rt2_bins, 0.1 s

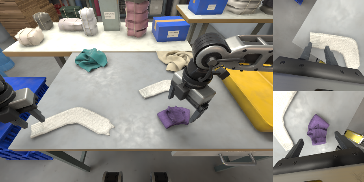R 347 -155 817, -1 0 -100, -89 -46 1, 98. L 301 346 798, 0 1 -100, 44 -90 0, 40. Base. Head 0 49. Camera 118 0 1159, 66 0 -75, 0 -100 0

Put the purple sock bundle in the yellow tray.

0 128 129 127 128 128 115 18 128 128 128 128 128 128 162 128 128 128 128 128
